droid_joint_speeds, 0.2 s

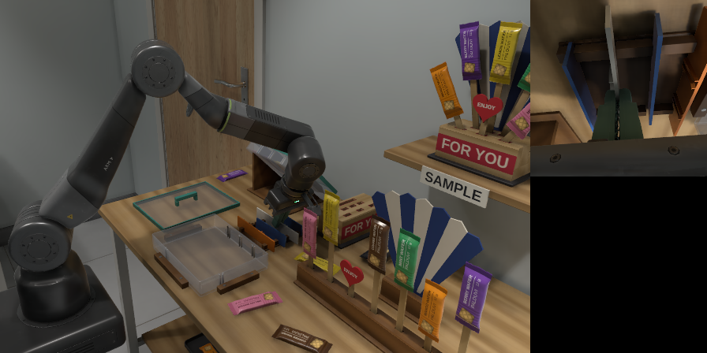R joints 19 44 68 24 78 -117, 579 -151 33, 0 43 -90, -100 -1 0, 2. Torso joints 300. Base. Camera -69 -975 628, 54 74 -41, 81 -59 1

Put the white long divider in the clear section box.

[-0.01, -0.18, -0.06, -0.05, 0.19, 0.16, 1.00, 0.000, 0.000, 0.000, 0.00]
